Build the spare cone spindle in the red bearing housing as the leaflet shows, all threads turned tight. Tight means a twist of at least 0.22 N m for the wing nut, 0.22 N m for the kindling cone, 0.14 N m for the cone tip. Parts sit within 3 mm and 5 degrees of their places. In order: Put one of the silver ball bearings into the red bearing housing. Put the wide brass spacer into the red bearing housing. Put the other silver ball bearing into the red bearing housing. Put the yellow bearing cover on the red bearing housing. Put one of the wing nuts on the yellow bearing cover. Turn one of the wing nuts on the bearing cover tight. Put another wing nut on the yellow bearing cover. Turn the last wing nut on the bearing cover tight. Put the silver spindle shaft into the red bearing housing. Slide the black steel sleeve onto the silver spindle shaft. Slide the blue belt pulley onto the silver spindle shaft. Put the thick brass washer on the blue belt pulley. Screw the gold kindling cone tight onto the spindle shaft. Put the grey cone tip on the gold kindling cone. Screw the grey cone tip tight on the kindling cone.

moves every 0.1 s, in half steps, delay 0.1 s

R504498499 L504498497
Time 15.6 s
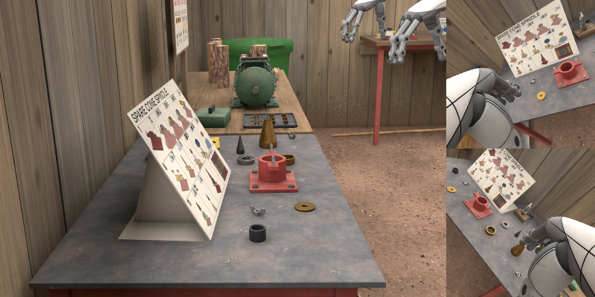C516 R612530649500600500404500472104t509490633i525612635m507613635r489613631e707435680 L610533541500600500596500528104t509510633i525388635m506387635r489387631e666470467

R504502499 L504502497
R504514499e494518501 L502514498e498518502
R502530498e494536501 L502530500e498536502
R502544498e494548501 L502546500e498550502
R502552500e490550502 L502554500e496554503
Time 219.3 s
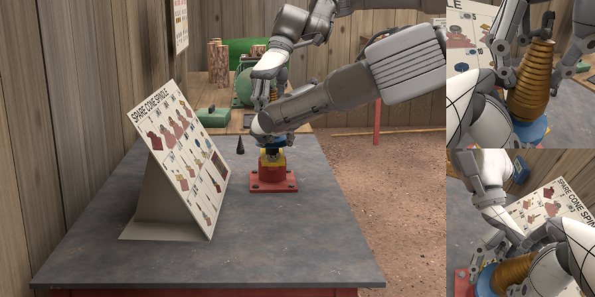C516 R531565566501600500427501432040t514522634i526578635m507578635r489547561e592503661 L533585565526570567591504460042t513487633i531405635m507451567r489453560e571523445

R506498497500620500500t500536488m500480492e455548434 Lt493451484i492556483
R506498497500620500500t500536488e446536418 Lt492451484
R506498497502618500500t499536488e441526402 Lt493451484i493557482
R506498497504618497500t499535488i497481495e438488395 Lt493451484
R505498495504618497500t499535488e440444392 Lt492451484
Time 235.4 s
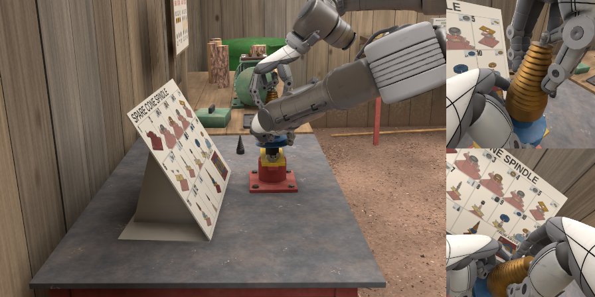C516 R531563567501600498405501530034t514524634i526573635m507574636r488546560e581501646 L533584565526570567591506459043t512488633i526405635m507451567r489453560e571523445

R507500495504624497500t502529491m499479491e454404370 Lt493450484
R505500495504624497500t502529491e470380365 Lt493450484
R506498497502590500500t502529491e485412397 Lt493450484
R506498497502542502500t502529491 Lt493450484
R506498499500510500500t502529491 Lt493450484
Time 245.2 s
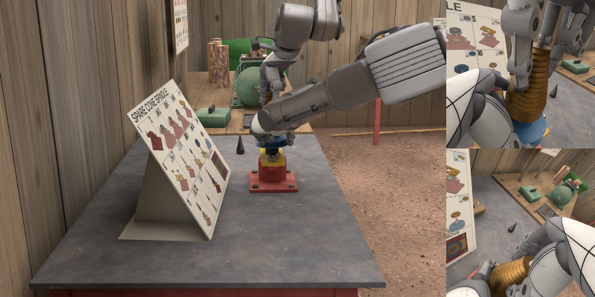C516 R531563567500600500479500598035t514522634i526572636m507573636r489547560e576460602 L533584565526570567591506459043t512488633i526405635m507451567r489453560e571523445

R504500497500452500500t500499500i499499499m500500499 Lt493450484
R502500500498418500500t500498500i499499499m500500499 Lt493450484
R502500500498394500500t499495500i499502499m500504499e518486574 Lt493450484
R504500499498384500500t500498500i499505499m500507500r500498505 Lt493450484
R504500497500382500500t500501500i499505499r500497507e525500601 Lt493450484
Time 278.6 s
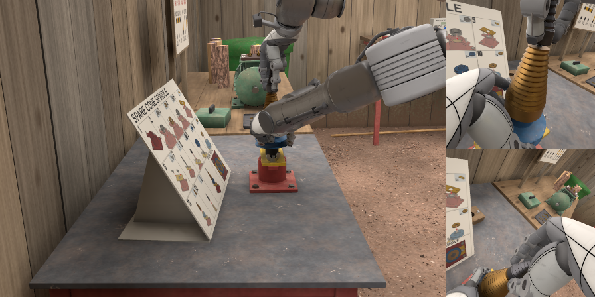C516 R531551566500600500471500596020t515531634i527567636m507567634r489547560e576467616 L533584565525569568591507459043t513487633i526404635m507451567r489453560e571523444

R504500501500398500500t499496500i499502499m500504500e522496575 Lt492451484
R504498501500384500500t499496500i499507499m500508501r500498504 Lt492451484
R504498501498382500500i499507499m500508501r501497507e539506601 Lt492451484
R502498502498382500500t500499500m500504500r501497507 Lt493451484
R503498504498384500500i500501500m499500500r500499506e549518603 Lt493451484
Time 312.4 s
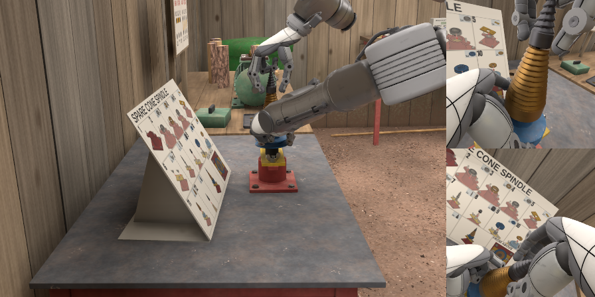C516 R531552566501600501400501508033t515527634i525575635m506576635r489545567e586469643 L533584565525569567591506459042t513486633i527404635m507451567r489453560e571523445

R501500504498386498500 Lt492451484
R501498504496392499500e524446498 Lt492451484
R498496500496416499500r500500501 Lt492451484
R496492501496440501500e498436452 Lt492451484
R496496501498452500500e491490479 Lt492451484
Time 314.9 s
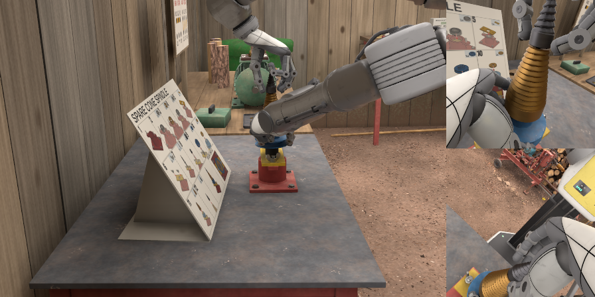C516 R531552567500600500599500514030t515527634i525574635m506574635r489544571e570487614 L533584565525569567591506459042t513486633i527404635m507451567r489453560e571523445

Lt492451484
Rt501504500i500496500m500496500 Lt492451484
Lt492451484
Rt501504500i500496500m500495500 Lt492451484
Rt500499500i500496500m500495500 Lt492451484
Ri500496500 Lt492451484
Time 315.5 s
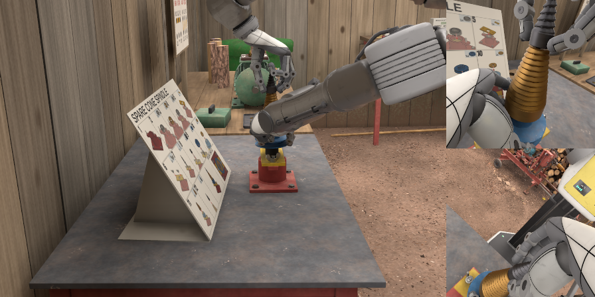C516 R531552567500600500599500514024t515530634i525570635m506570635r489544571e570486614 L533584565525569567591506459042t513486633i527404635m507451567r489453560e571523445

Ri500496500m500495500 Lt492451484
Ri500496500m500495500 Lt492451484
Ri500496500 Lt492451484
Ri500495500m500501500 Lt492451484
Ri500495500 Lt492451484
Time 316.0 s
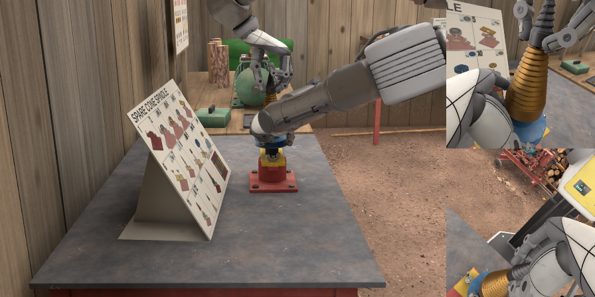C516 R531552567500600500599500514020t515528634i526564635m506564636r489544571e570486614 L533584565525569567591506459042t513486633i527404635m507451567r489453560e571523445

Rt501513497i499496498m500494497r500500499 Lt492451484
Rt503525493i498490496m500487495r500500497 Lt492451484
Rt502525492 Lt492451484
Rt502526491i497487495m499487494r500500497 Lt492451484
Rt502526491r500500497 Lt492451484
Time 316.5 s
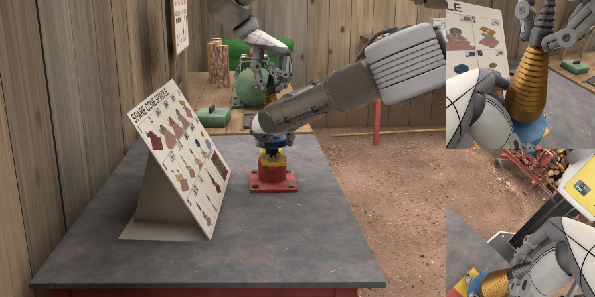C516 R531552567500600500599500514016t515531634i526563635m507564635r489544569e570486614 L533584565525569567591506459042t513486633i527404635m507451567r489453560e571523445

Rt502525492r500500497 Lt492451484
Rt502525492r500500497 Lt492451484
Rt502525491r500501497 Lt492451484
Rt502525491r500501497 Lt492451484
Rt502525491r500501497e497516496 Lt492451484
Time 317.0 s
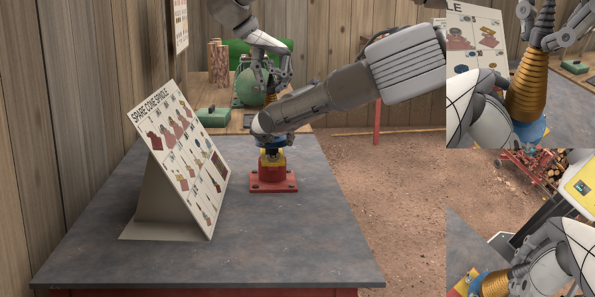C516 R531552567500600500599500514016t515531634i525563635m506563635r489544565e570486614 L533584565525569567591506459042t513486633i527404635m507451567r489453560e571523445

Rt502525491r500501497e496528499 Lt492451484
Rt502525491e498532502 Lt492451484
R502498500500528500500t502525491r500501499 Lt492451484
R502498500500570500500t501525491 Lt492451484
R502498500498602502500t501525491 Lt492451484
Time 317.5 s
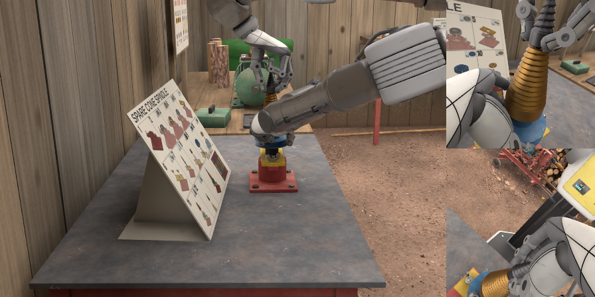C516 R531552566500600501600500501016t515531634i525563635m506563635r489546561e571491619 L533584565525569567591506459042t513486633i527404635m507451567r489453560e571523445

R504498501498612502500t502527491i498486494m500486494 Lt492451484
R504498501498614500500t502530488i498484493m500485492e534494594 Lt492451484
R502498500498612500500t503534486i497483492m499483491 Lt492451484
R500498500498614500500t503536485i496483492m498482491e547474592 Lt492451484
R500498500498614500500t503536485e554458584 Lt492451484
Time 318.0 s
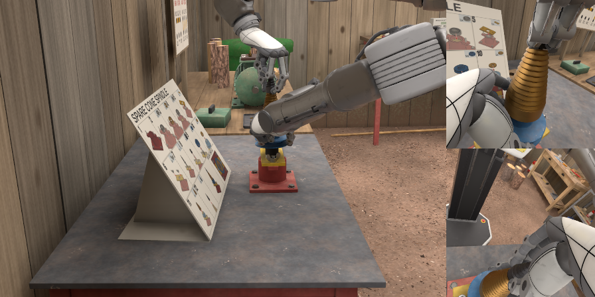C516 R531552566500600501558501418015t515531634i526562635m506563635r489546561e580488642 L533584565525569567591506459042t513486633i527404635m507451567r489453560e571523444

R500498500498610502500t503535485 Lt492451484
R500498500498606502500t503535485i498481492e548430545 Lt492451484
R500498500498598502500t502535485m503484492 Lt492452484
R502498500498582502500t502535485 Lt492452484
R502498500498568502500t502535485i497482492 Lt492452484
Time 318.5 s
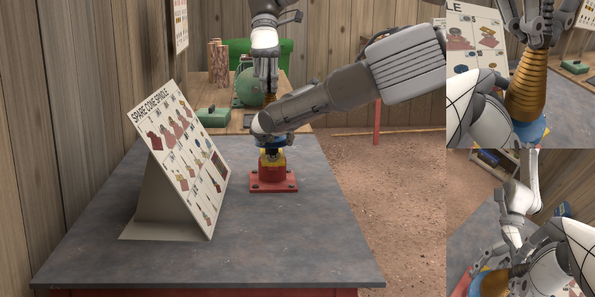C516 R530552566501600501470501404015t516532634i525563635m505562635r489546561e591469651 L533584565525569567591506459042t513486633i527404635m507451567r489453560e571523444

R504500499498564502500t502535485e510476500 Lt492452484
R506500499500570500500t502535485e503542528 Lt492452484
R504500501500582502500t502535485 Lt492452484
R501498504498588502500t502535485i496483493 Lt493452484
R500498500498584502500t502535485 Lt493452484
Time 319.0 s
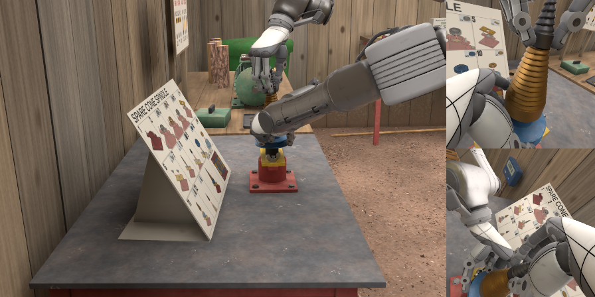C516 R531552566501600501424502435015t515532634i526562635m507563635r489546561e592471655 L533584565525569567591506459042t513486633i527404635m507451567r489453560e571523444

R502498498500570502500t502535485 Lt492452484
R502498498502540502500t501535485i497482492 Lt492452484
R502498500t501535485 Lt492452484
Rt501535485 Lt492452484
R502498502500500500500t501535485 Lt492452484
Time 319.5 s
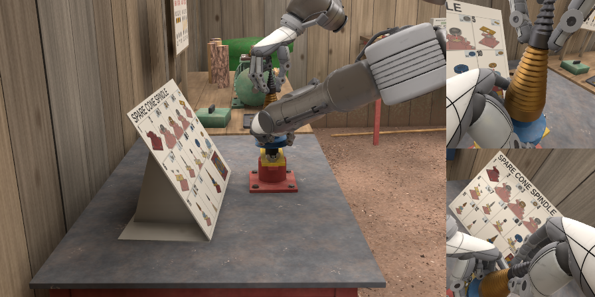C516 R530552566500600500403500477015t515532634i525563635m507563635r489546561e589476652 L533584565525569567591506459042t513486633i527404635m507451567r489453560e571523445

R502498500500502500500t501533487i497484493m498483491r500501499 Lt492452484
R502498500500526500500t499525491i498488495m499487493 Lt492452484
R502498500500552500500t499524492m499487494e476494463 Lt492452484
R502498500500548500500t500526490i497487495m500487493 Lt492452484
R502498500502524502500t500530488i496485494m499485492 Lt492452484
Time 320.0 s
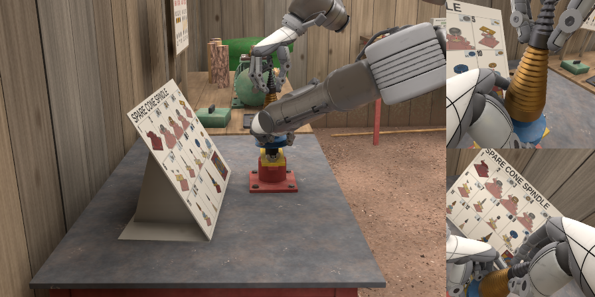C516 R530552566500600500400500494015t515531634i526563635m507563635r489547560e587476649 L533584565525570567591506459042t513486633i527404635m507451567r489453560e571523444

Rt501533486i496484493m499483491 Lt492452484
Rt501535486i496483493m499482491 Lt492452484
Rt500529489i497485494m499485493 Lt492452484
R502498500500510500500t499524492i498487495m500487494 Lt492452484
R502498500500538500500t499524492 Lt492452484
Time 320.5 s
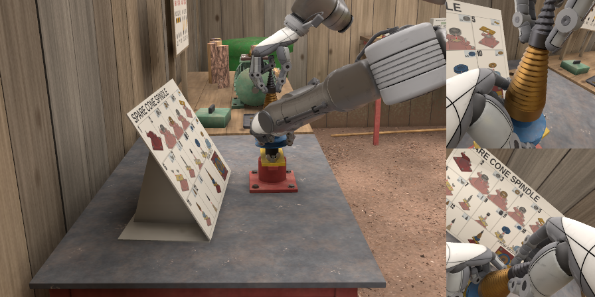C516 R530552566500600500400500505015t515532634i525563635m506563635r489547560e585475647 L533584565525569567591506459042t513486633i527404635m507451567r489453560e571523445

R502498500500554500500t499524492 Lt492452484
R502498498500540500500t499528490i497486495m499486493 Lt492452484
Rt500532488i497485494m499484492 Lt492452484
Rt501534486i497484493m499483491 Lt492452484
Rt501534486 Lt492452484
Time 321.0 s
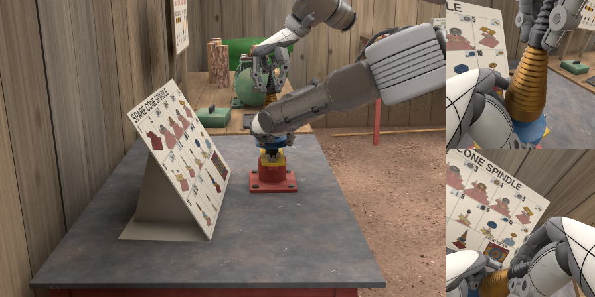C516 R530552566500600500405500532015t515531634i526563635m507563635r489547560e582475640 L533584565525569567591506459042t513486633i527404635m507451567r489453560e571523445

R502498500500510500500t501535486i496484493 Lt492452484
R502498500500538500500t501535485e484494466 Lt492452484
R502498500500554500500t501536485m497482491 Lt492452484
R502498498500540502500t501536485 Lt492452484
Rt501536485 Lt492452484
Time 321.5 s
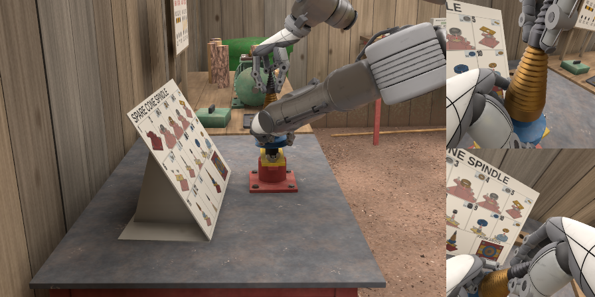C516 R530552567500600500416500555015t515531634i526562635m510563635r489547560e579475634 L533584565525569567591506459042t513486633i527404635m507451567r489453560e571523445

R504498501t502536485m495482490 Lt492452484
R504498501t502536485 Lt492452484
Rt502535485 Lt492452484
R502498500500522500500t500526491i497487495m502487494 Lt492452484
R502498502500552500500t499523492m503490496 Lt492452484
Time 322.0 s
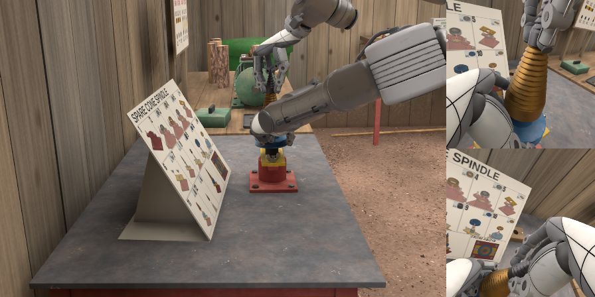C516 R530552567500600500419500558013t516533633i526563635m503560634r489547560e578475632 L533584565525569567591506459042t513486633i527404635m507451567r489453560e571523445

R502498500500550500500t500526490i497485494m503489494 Lt492452484
R502498498502526500500t500530488i496483493m501486493 Lt492452484
Rt501534486i496482492m500484491 Lt492452484
R502498502500502500500t501534486i495481492 Lt492452484
Rt501534486 Lt492452484
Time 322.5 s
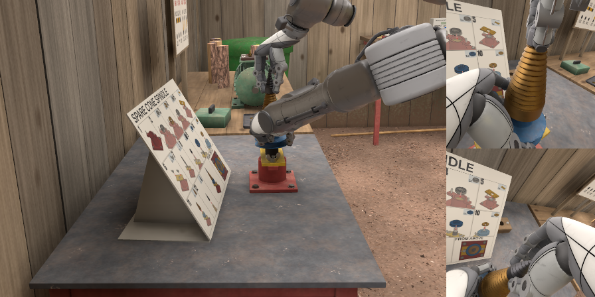C516 R530552567500600501436499577015t516532634i527564635m507562635r489547560e576475627 L533584565525569567591506459042t513486633i527404635m507451567r489453560e571523444

Rt501534486 Lt492452484
Rt501534486 Lt492452484
R502498502500508500500t501534486 Lt492452484
R502498502500532500500t501534486e492498473 Lt492452484
R502498500498552500500t501534486e489490455 Lt492452484
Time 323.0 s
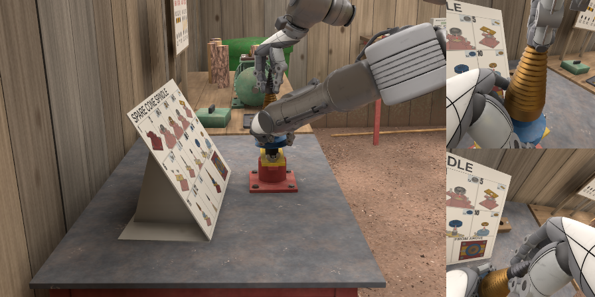C516 R530552567500600500438500578015t516532634i526564635m507562635r489547560e576475627 L533584565525569567591506459042t513486633i527404635m507451567r489453560e571523444

R502498498500540500500t501534486 Lt492452484
Rt501534486 Lt492452484
R504498501500504500500t501534486 Lt492452484
Rt501534486 Lt492452484
R502498502t501534486 Lt492452484
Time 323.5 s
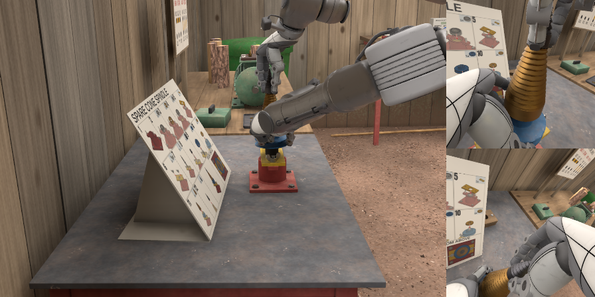C516 R530552567500600500458500591015t516532634i526564635m507562635r489547560e575474621 L533584565525569567591507459042t513486633i527404635m507451567r489453560e571523444

Rt501534486 Lt492452484
Rt501534486 Lt492452484
Rt501534486 Lt492452484
R502498502500514500500t501534486e499488480 Lt492452484
R504498501500542500500t500534486e498466448 Lt492452484
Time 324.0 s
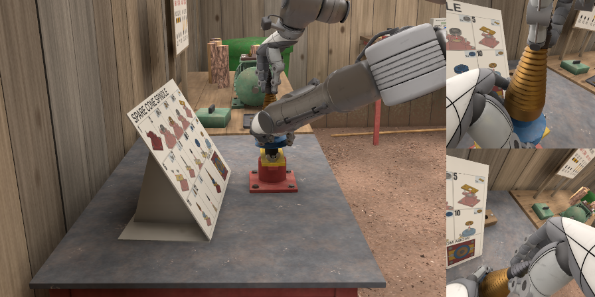C516 R530552567500600500459500591015t516532634i526564635m507562635r489547560e575474621 L533584565525570567591507459042t513486633i527404635m507451567r489453560e571523444

R504498499500552500500t500534486e501458441 Lt493452484
R502498498500534500500t500534486 Lt492452484
Rt500534486 Lt492452484
R503498504t500534486 Lt492452484
Rt500534486 Lt492452484
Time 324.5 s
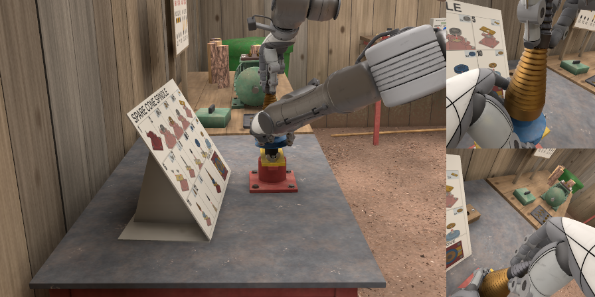C516 R531552567500600500483500599015t516532634i526564635m507563635r489547560e575467612 L533584565526569567591506459042t513486633i527404635m507451567r489453560e571523444

Rt500534486 Lt492452484
Rt500534486 Lt492452484
Rt500534486 Lt492452484
Rt500534486 Lt492452484
Rt500534486 Lt492452484
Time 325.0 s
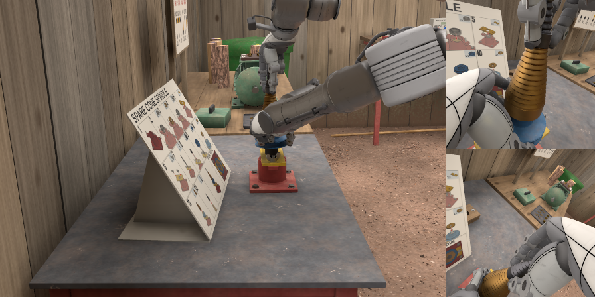C516 R531552567500600500483500599015t516532634i526564635m507562635r489547560e575467612 L533584565526569567591506459042t513486633i527404635m507451567r489453560e571523444

Rt500534486 Lt492452484
Rt500534486 Lt492452484
Rt500534486 Lt492452484
Rt500534486 Lt492452484
Rt500534486 Lt492452484
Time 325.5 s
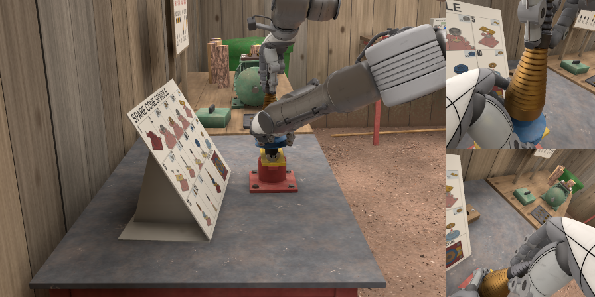C516 R531552567500600500483500599015t516532634i526564635m507562635r489547560e575467612 L533584565526569567591506459042t513486633i527404635m507451567r489453560e571523444

Rt500534486 Lt492452484
Rt500534486 Lt492452484
Rt500534486 Lt492452484
Rt500534486 Lt492452484
Rt500534486 Lt492452484
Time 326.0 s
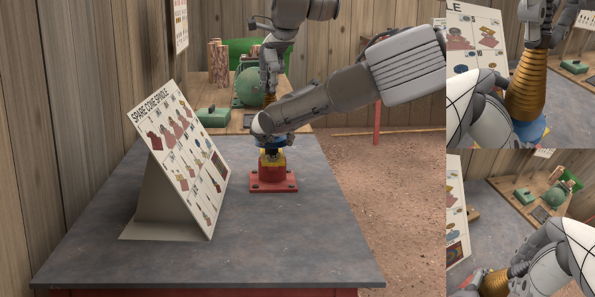C516 R531552567500600500483500599015t516532634i526564635m507562635r489547560e575467612 L533584565526569567591506459042t513486633i527404635m507451567r489453560e571523444

Rt500534486i496480491 Lt492452484
Rt500534486 Lt492452484
Rt500534486 Lt492452484
Rt500534486 Lt492452484
Rt500534486i495481492m499484492 Lt492452484
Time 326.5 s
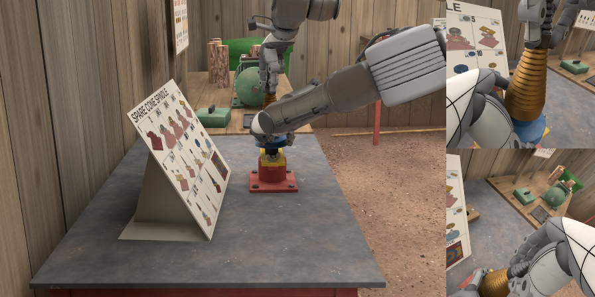C516 R531552567500600500483500599015t516532634i527563635m507562635r489547560e575467612 L533584565526569567591506459042t513486633i527404635m507451567r489453560e571523444

Rt500534486 Lt492452484
Rt500534486 Lt492452484
Rt500534486 Lt492452484
Rt500534486 Lt492452484
Rt500534486 Lt492452484
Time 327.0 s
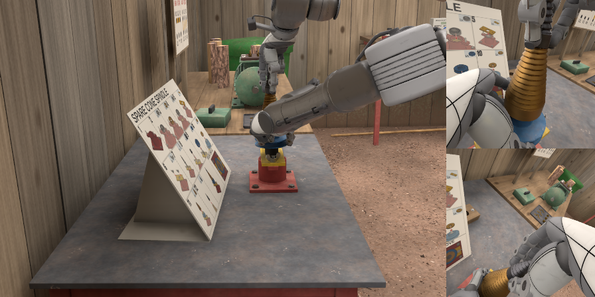C516 R531552567500600500483500599015t516532634i527563635m507563635r489547560e575467612 L533584565526569567591506459042t513486633i527404635m507451567r489453560e571523444

Rt500534486 Lt492452484
Rt500534486i495481491 Lt492452484
Rt502541481i494477489m498480489 Lt492452484
Rt502543479i494476488m498479488 Lt492452484
Rt503543478 Lt492452484
Rt503543479m498480489 Lt492452484
Rt503544478i499474487 Lt492452484
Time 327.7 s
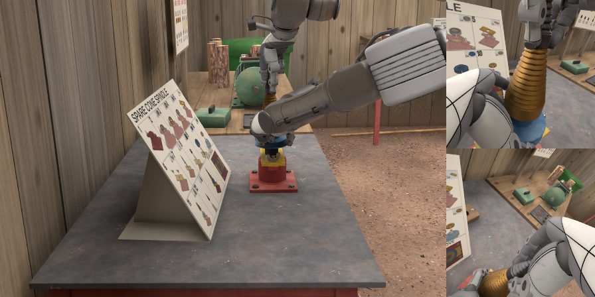C516 R531552567500600500483500599015t515532634i521565635m506561635r489547560e575467612 L533584565525569567591506459042t513486633i527404635m507451567r489453560e571523444

Rt502544478i499473487 Lt492452484
R502498502500504500500t502543479 Lt492452484
R502498502500510500500t502543479i496473487 Lt492452484
R502498500500514500500t502543479 Lt492452484
R500498500500516500500t502542479e499496482 Lt492452484
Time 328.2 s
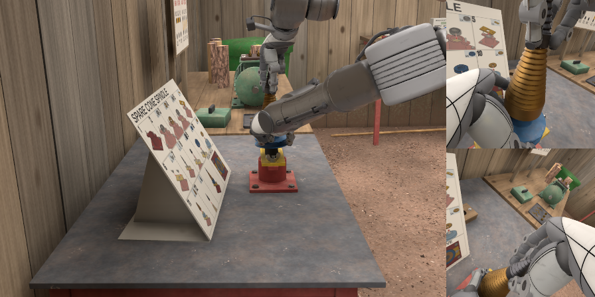C516 R531552567500600500488500599013t516533633i527564635m505559634r489547560e575467612 L533584565525569567591506459042t513486633i526404635m507451567r489453560e571523445

R502496500500516500500t502542479 Lt492452484
Rt501543479m501484491 Lt492452484
Rt501542479m501485491 Lt492452484
R500498502t501542479 Lt492452484
Rt501542479i495472486m501487492 Lt492452484
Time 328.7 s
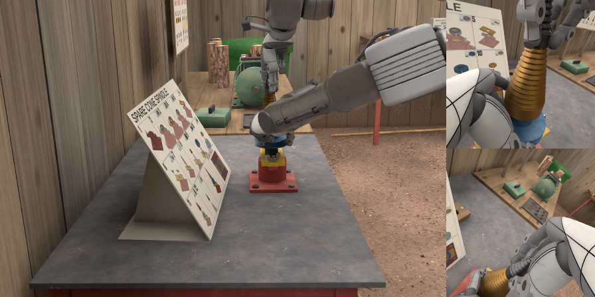C516 R531552567501600501495499600011t516533633i526565635m504556633r489547560e575466609 L533584565526569567591506459042t513486633i527404635m507451567r489453560e571523445

Rt501542479 Lt492452484
Rt501542479i495471486m502489494 Lt492452484
Rt500542479i495470485m503491495 Lt492452484
Rt500542479 Lt492452484
Rt500542479 Lt492452484
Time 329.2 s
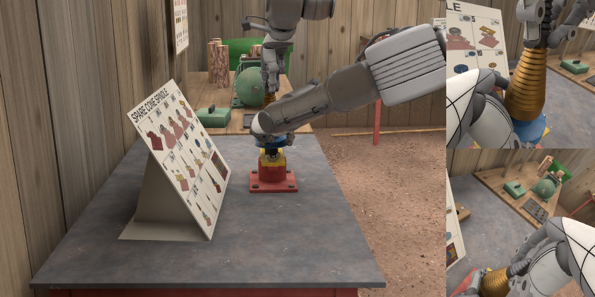C516 R531552567500600501495499600010t516533633i526565635m503554632r489547560e575466609 L533584565526570567591506459042t513486633i527403635m507451567r489453560e571523445

Rt500541479m502492495 Lt492453484
R502498502500500500500t499541479 Lt492453484
Rt499541479m501493496 Lt492453484
Rt499541480 Lt492453485
Rt499540480m500494497 Lt492453485
R502498502500500500500t499540479i493469484 Lt492453484
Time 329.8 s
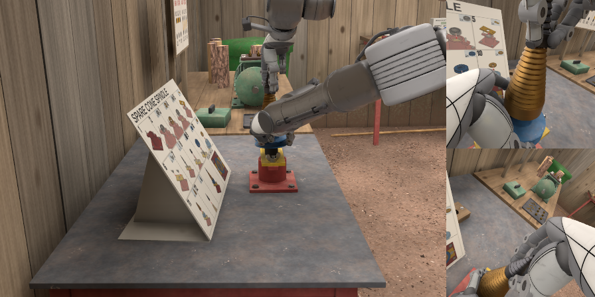C516 R531552567501600501495499600010t516534633i527566636m505554632r489547560e575466609 L533584565526569567591506459042t513485633i526403635m507451567r489453560e571523445

Rt499541480 Lt492453484
Rt499540480m501494497 Lt492453484
Rt499540480 Lt492453485
R502498502t499540480i492469484 Lt492453485
Rt499540480m500495498 Lt492453484
Rt499540480m500496498 Lt492453484
Rt499540479i492468483 Lt492453484
Rt499537484i493471486 Lt492453485
Rt498518494i496486495m500498499 Lt492453485
Rt500499500i501500500m500500501 Lt492453484
Ri501500500m500501500 Lt492453484
Ri500501500 Lt492453484
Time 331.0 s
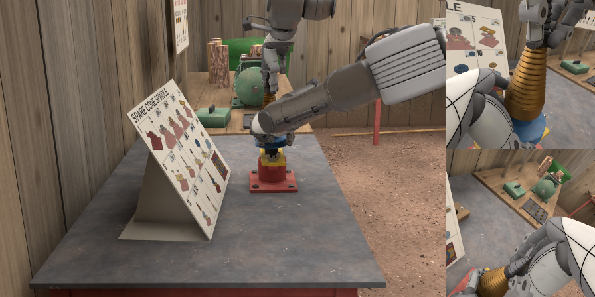C516 R532552567501600501495499600012t516532633i528567636m506555633r489547560e575466609 L533584565526569567591506459042t513485633i526403635m507451567r489453560e571523445

Rt500500499m500501500 Lt492453485
Rt500499500i500502500m500502500 Lt492453485
Rt499496500i500505500m500508501r500499502 Lt492453484
Rt499492501i499508499m500519502r500498505 Lt492453484
Rt499495501i498506499m501522502r500499505 Lt492453484
Rt500498501i498503500r500499506 Lt492453484
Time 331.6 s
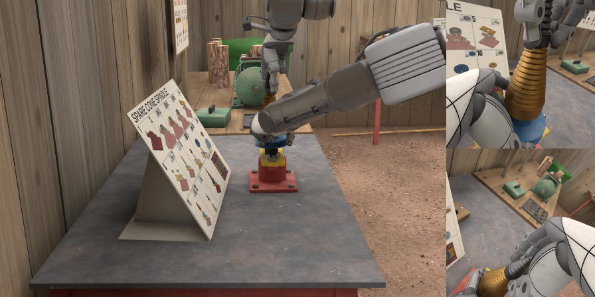C516 R531552567501600501495499600024t515528633i528572636m506564633r489546562e575466609 L533584565526569567591506459042t513485633i527403635m507451567r489453560e571523445

Rt500501500i499500500m501503501r500499506 Lt492453484
Lt492453484
Rt500501500m500496501r500499504 Lt492453484
Rr500499502 Lt492453484
Lt492453484
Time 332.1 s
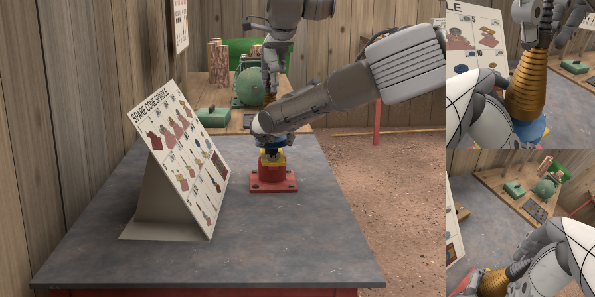C516 R531552567501600501495499600033t515526634i526575635m507575635r489544570e575466609 L533584565525569567591506459042t513485633i527403635m507451567r489453560e571523445

Lt492453484
Lt492453484
R502498502498490500500 Lt492453484
R500498500498450502500 Lt492453484
R498498500498406502500 Lt492453484
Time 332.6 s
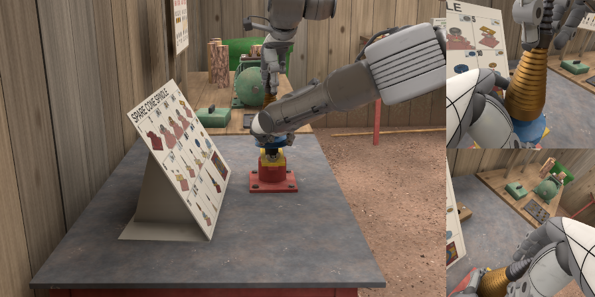C516 R531552567501600500489500599032t515526634i526575635m507574636r489543571e575466610 L533584565525569567591506459042t513485633i527403635m507451567r489453560e571523445

R500498502498382500500e523490581 Lt492453484
R503498504498376500500 Lt492453484
R502498502498374500500e537502605 Lt492453484
R502500500498374500500 Lt492453484
R502498500498374500500e548516608 Lt492453484
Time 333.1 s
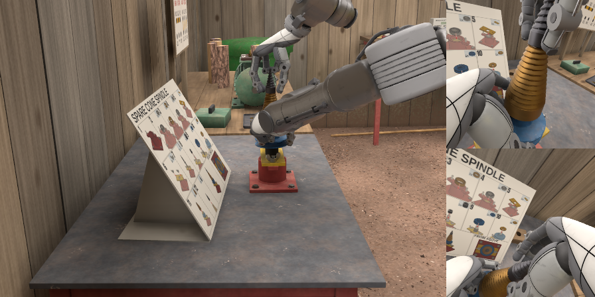C516 R531552567501600501409501542032t515526634i526575635m507574636r489543571e581464630 L533584565525569567591506459042t513485633i527403635m507451567r489453560e571523445

R502498502498386502500 Lt492453484
R502498502498428502500 Lt492453484
Lt492453484
Lt492453484
R502498498498500500500 Lt492453484
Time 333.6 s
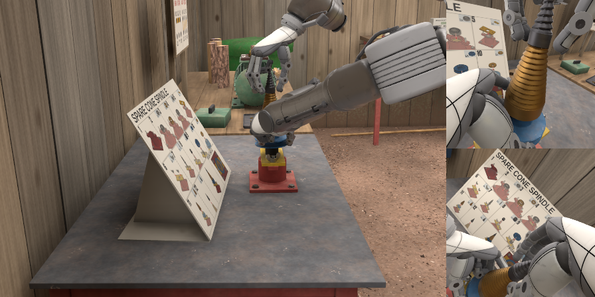C516 R530552567500600501402500479032t515526634i526575635m507574636r489543571e589467648 L533584565525570567591506459042t513485633i527403635m507451567r489453560e571523445

Rm500499500 Lt492453484
Rt500503500i500497500m500496500 Lt492453484
Rt501504500i500496500m500494500 Lt492453484
Rt501504500i500496500m500494500 Lt492453484
Rt501504500i500495500m500494500 Lt492453484
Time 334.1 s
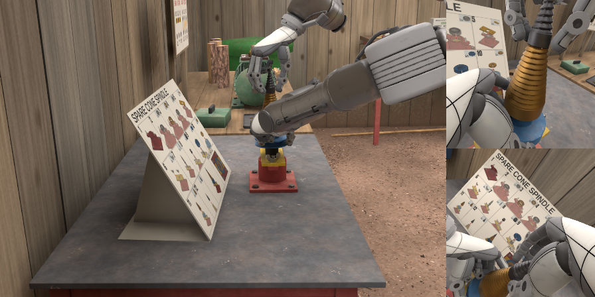C516 R530552567500600500402500479024t515530634i526571635m507569636r489543571e590467648 L533584565525569567591506459042t513485633i527403635m507451567r489453560e571523445

Rt501504500i500496500m500494499 Lt492453484
Rt500499500i500495500m500499499 Lt492453484
Ri500495500 Lt492453484
Ri500495500 Lt492453484
Rt500502500i499500500 Lt492453484
